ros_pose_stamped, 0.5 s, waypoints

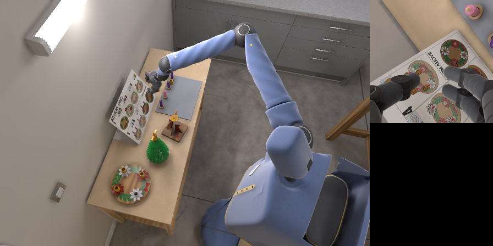R 979 -348 236, 54 -11 -84, -73 43 -53, 34, tips 0 -28 177, 15 28 178, -15 28 178. Base. Camera 244 424 1576, 25 -42 -87, -85 -52 1
pose: {position: {x: 0.9788, y: -0.3485, z: 0.2359}, orientation: {x: -0.495, y: 0.820, z: -0.194, w: 0.212}}
gripper: {position: 0.0336}
thumb: {thumb_x: 0.0000, thumb_y: -0.0285, thumb_z: 0.1768}
index: {index_x: 0.0152, index_y: 0.0277, index_z: 0.1781}
middle: {middle_x: -0.0152, middle_y: 0.0275, middle_z: 0.1779}
base: {forward: 0.0000, left: 0.0000, turn_left: 0.000}

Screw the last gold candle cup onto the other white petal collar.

pose: {position: {x: 0.9755, y: -0.4986, z: 0.1975}, orientation: {x: -0.705, y: 0.637, z: -0.285, w: 0.125}}
thumb: {thumb_x: 0.0000, thumb_y: -0.0285, thumb_z: 0.1769}
index: {index_x: 0.0152, index_y: 0.0277, index_z: 0.1782}
middle: {middle_x: -0.0152, middle_y: 0.0270, middle_z: 0.1779}
base: {forward: 0.0000, left: 0.0001, turn_left: 0.000}
